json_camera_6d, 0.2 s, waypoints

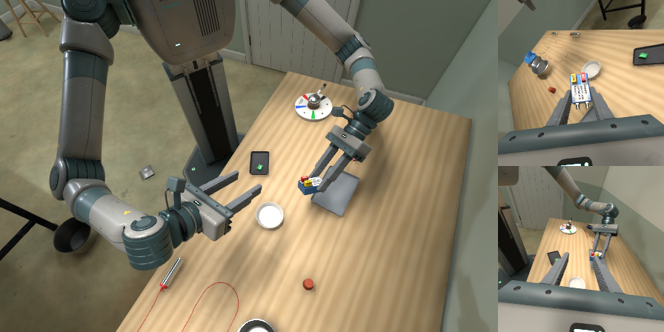R -10 41 624, 61 -33 72, 77 44 -46, 60. L 201 49 774, -52 80 29, -28 -48 83, 44. Camera 819, -9 -53 -84
{"right": {"position": [-0.010, 0.041, 0.624], "rotation": [0.164, -0.835, -0.525, 0.774, 0.439, -0.456], "gripper": 0.060}, "left": {"position": [0.201, 0.049, 0.774], "rotation": [-0.809, -0.349, -0.474, -0.279, -0.481, 0.831], "gripper": 0.044}}

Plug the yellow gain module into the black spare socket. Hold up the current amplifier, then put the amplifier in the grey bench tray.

{"right": {"position": [-0.010, 0.041, 0.624], "rotation": [0.164, -0.835, -0.524, 0.774, 0.439, -0.456], "gripper": 0.060}, "left": {"position": [0.225, 0.043, 0.784], "rotation": [-0.776, -0.178, -0.604, -0.448, -0.518, 0.729], "gripper": 0.034}}
